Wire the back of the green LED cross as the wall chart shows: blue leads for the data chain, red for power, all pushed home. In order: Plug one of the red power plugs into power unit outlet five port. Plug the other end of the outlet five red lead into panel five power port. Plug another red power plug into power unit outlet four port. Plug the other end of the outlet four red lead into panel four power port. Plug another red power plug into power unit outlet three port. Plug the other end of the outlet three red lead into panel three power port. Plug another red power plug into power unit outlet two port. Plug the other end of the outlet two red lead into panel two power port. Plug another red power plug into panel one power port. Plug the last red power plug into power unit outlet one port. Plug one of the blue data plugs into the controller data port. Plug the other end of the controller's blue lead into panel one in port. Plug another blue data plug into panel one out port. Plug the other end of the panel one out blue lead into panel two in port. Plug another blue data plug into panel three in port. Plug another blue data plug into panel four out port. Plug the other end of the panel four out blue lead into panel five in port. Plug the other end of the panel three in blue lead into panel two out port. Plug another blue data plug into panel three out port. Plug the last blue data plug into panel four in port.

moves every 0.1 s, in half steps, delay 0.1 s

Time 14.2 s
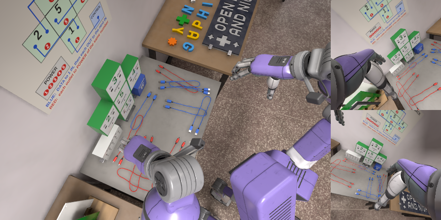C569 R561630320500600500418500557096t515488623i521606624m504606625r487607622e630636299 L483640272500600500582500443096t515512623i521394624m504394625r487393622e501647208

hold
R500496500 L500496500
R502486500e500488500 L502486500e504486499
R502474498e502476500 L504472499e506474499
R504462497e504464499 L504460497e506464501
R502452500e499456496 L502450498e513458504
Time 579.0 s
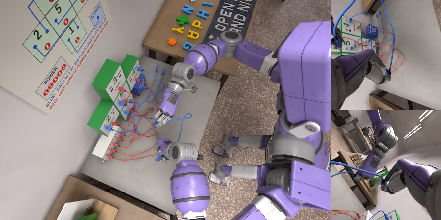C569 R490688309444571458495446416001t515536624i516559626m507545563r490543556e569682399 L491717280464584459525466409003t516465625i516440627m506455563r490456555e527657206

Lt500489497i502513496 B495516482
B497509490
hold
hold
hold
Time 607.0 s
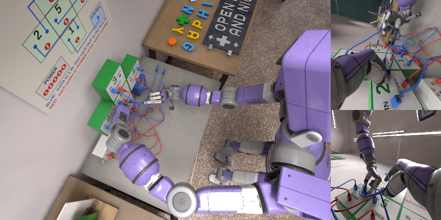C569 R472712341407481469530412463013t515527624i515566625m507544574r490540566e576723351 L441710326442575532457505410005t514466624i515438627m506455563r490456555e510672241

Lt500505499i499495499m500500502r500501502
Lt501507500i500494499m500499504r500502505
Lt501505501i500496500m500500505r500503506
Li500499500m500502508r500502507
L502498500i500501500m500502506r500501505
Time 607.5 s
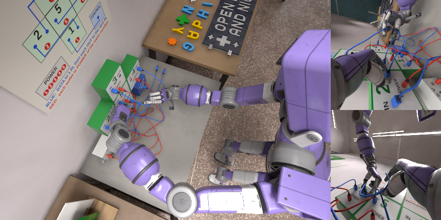C569 R472712341407481469530412463013t515527624i515566625m507544574r490540566e576723351 L441710326443575532457505410014t515473624i515432626m506455567r490459561e510672241

L511490496501496504500m500500502r500500504
L525480491501492506500m500500502r500500502e502478451
L544474483502490508500m500500502
L561470478502490508500m500500502
L578472472501494506500m500500502
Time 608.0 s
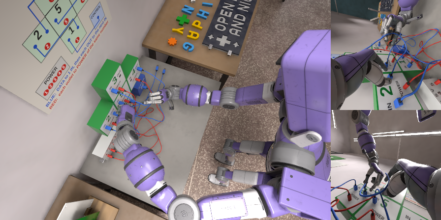C569 R472712341407481469530412463013t515527624i515566625m507544574r490540566e576723351 L448705324437572529462504408013t515473625i515433626m507457573r490460566e511668232

L587474466
L592476463e525466430
L589478464
L568484474
L545492483
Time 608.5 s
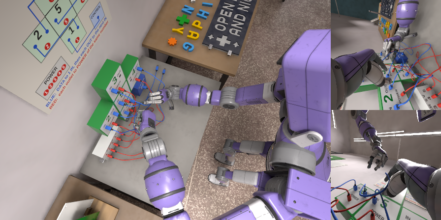C569 R472712341407481469530412463013t515527624i515566625m507544574r490540566e576722351 L470699315435570528464504407013t515473625i515433626m507457574r490460566e517659212

L521496492
L505498497
hold
hold
R509498504504498499500 L502498512493492493500
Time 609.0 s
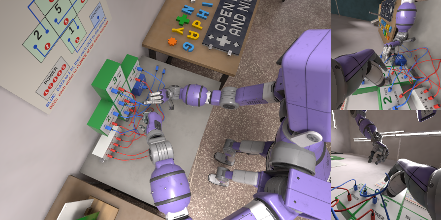C569 R472712341407481469530412463013t515527624i515566625m507544574r490540566e576722351 L474698313435571528464504407013t515473625i515433626m507457574r490460566e519659208

R522494508511496496500 L503496524487484486500
R533490512517496494500 L506492538482476481500
R539488512519494492500 L506492542477470476500
R543486512520494490500 L505490546476466472500e475458591
R543486512522494487500 L505492546478464470500e481460596
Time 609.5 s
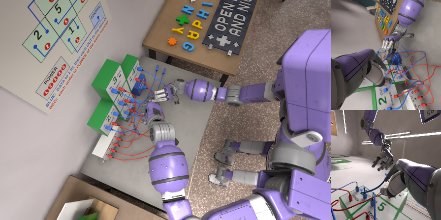C569 R479710343407490464527416453013t515527624i515566625m507544574r490540566e584726356 L475697320445583505482494402013t515473625i515433626m507457574r490460566e514654220

R543486512522494485500 L505494544480464469500e488468592
R543486512521494483500 L504494542481462467500e493478595
R543484512521496483500 L502492542485462468500e498482592
R543484512521496482500 L503494544487460466500e504488591
R543484510518498478500 L502494542489460466500e508492590
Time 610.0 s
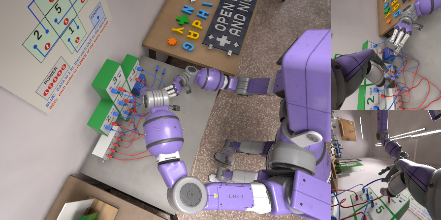C569 R491707346409512460517424438013t515527624i515566625m507544574r490540566e599727370 L477696330475594476511479403013t515473625i515433626m507457574r490460566e511646245

R541482510516498478500e544474558 L502494540491460467500
R541486510516498476500e540470557 L502498538491460467500
R536486509514498479500e535462554 L501496535494462471500
R527492505509500482500e527468543 L499500525498470478500
R519490504506500489500 L499498516499480486500
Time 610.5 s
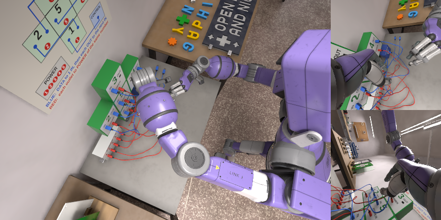C569 R501705349414535463503431427013t515527624i515566625m507544574r490540566e610720385 L479694340514593467536464414013t515473625i515433626m507457574r490460566e514646268

L499500506499490494500
hold
R500500500500500500500
hold
hold
hold
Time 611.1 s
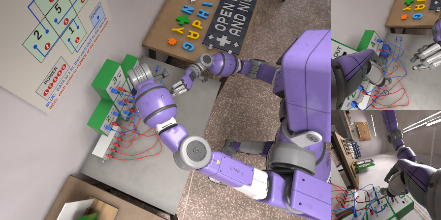C569 R503704349415539463501432426013t515527624i515566625m507544574r490540566e612717389 L480694341520593468540463416013t515473625i515433626m507457574r490460566e516647273

B501497500
B502491500
B502485500
B503479500
B504474500
B505470500
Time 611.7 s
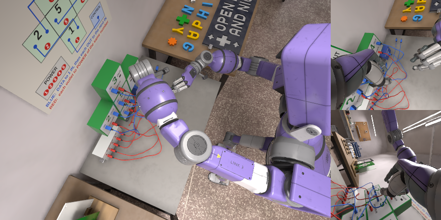C569 R504704354415539463501432426013t515527624i515566625m507544574r490540566e614717395 L481694347520593468540463416013t515473625i515433626m507457574r490460566e517647278

B506467500
B506465500
B506464500
B506464500
B506464500
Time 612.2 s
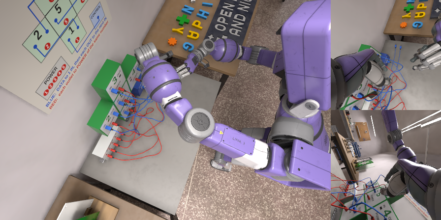C569 R508704372415539463501432426013t515527624i515566625m507544574r490540566e617717412 L484694364520593468540463416013t515473625i515433626m507457574r490460566e520647295

B505466499
B505469499
B505474500
B504479500
B502484500
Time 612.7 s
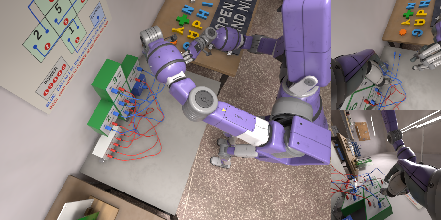C569 R511704389415539463501432426013t515527624i515566625m507544574r490540566e621717429 L488694381519593468540462416013t515473625i515433626m507457574r490460566e524647313

B501490500
hold
hold
hold
hold
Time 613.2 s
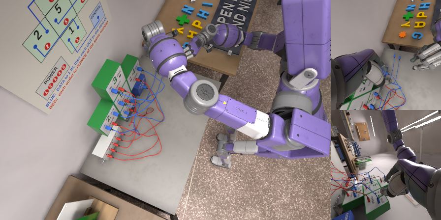C569 R512704393415539463501432426013t515527624i515566625m507544574r490540566e622717433 L489694386519593468540463416013t515473625i515433626m507457574r490460566e525647317

R500500502
hold
hold
hold
R500500502 L500504502502498500500
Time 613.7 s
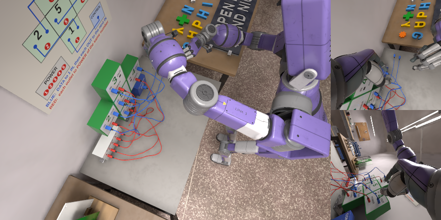C569 R512704393415539464501432426013t515527624i515566625m507544574r490540566e622717433 L489694386520593468540463416013t515473625i515433626m507457574r490460566e525647317

R502506512505504495500 L500522510505490497500
R502512522512510487500 L500544518511480496500
R502518532514514481500 L501566526519470494500
R504520538518516476500 L502580532523462493500
R502522542517520474500 L503590534525458493500
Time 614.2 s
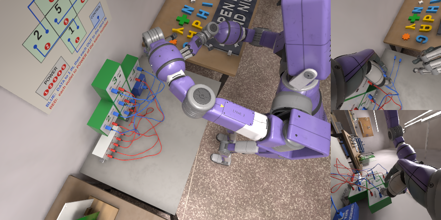C569 R513707398417548471491438422013t515527624i515566625m507544574r490540566e624712438 L489702390526594478549468419013t515473625i515433626m507457574r490460566e523652315

R503522544517522472500 L505592536527458494500e489548476
R503524544514522469500 L505592536528460498500e493544477
R503522546512522467500 L505594536529460500500e497546484
R501522545507524466500 L505592536529460500500e500548492
R501526545505526464500 L508594537529460502500e504550501
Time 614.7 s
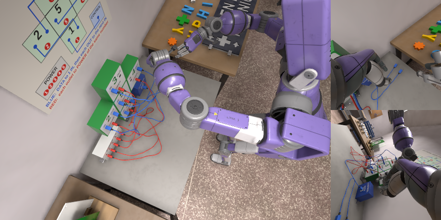C569 R514714410430571494462455419013t515527624i515566625m507544574r490540566e626697448 L490726400531594512576483437013t515473625i515433626m507457574r490460566e521664310

R501524545503528465500 L508592537529462504500
R500524549501528463500 L510594539530464506500
R499524545499528464500 L511592536528466507500
R498522541496526468500 L511584534524468509500
R500516531495520476500 L505562525518474509500
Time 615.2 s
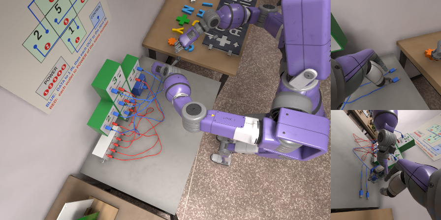C569 R515721423457590510432475432013t515527624i515566625m507544574r490540566e622691451 L492750411520588544593498463013t515473625i515433626m507457574r490460566e525682313

R500510520497514484500 L504540518511482506500
R500504508500508492500 L500520508
L501508504503498504500
hold
hold
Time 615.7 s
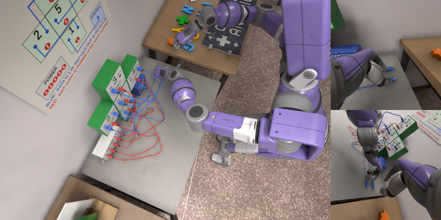C569 R515724428470595512421483441013t515527624i515566625m507544574r490540566e619691451 L493760416510584554597505475013t515473625i515433626m507457574r490460566e531694316

L500518500500496500500
L502536502500492500500e518520517
L505542505502490500500e523524524
L502536510502492500500e525522523
L502530508
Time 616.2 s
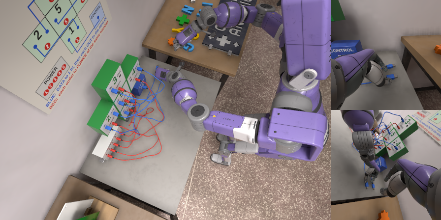C569 R515724427470595513422483440013t515527624i515566625m507544574r490540566e619691451 L493765416507583555598505480013t515473625i515433626m507457574r490460566e534697319

L501520506
L501508504
hold
R500502502
Lt499501500
